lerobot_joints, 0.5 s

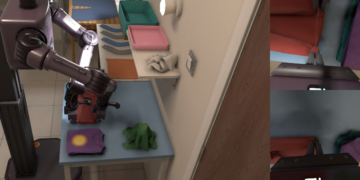R joints 74 21 -124 88 -49 -3 -24, 357 -87 17, -17 8 -98, 0 -100 -8, 6. L joints 58 -13 -118 80 -69 -26 7, 221 -87 16, 0 8 -100, 0 -100 -8, 7. Torso joints 831. Base. Camera 301 -1248 1203, 17 76 -63, 99 -14 9
{"right_j1.pos": 73.7, "right_j2.pos": 21.4, "right_j3.pos": -124.1, "right_j4.pos": 87.9, "right_j5.pos": -48.9, "right_j6.pos": -3.0, "right_j7.pos": -24.1, "right_grip.pos": 5, "left_j1.pos": 58.1, "left_j2.pos": -12.8, "left_j3.pos": -118.5, "left_j4.pos": 79.8, "left_j5.pos": -69.2, "left_j6.pos": -26.5, "left_j7.pos": 6.5, "left_grip.pos": 6, "t1.pos": 830.9, "forward.pos": 0.0, "left.pos": 0.0, "turn_left.pos": 0.0}

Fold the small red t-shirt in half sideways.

{"right_j1.pos": 76.7, "right_j2.pos": 23.8, "right_j3.pos": -122.1, "right_j4.pos": 93.3, "right_j5.pos": -51.1, "right_j6.pos": -2.8, "right_j7.pos": -22.3, "right_grip.pos": 1, "left_j1.pos": 61.1, "left_j2.pos": -9.9, "left_j3.pos": -115.7, "left_j4.pos": 87.5, "left_j5.pos": -72.4, "left_j6.pos": -26.9, "left_j7.pos": 10.4, "left_grip.pos": 6, "t1.pos": 830.8, "forward.pos": -0.2, "left.pos": 0.0, "turn_left.pos": 0.0}
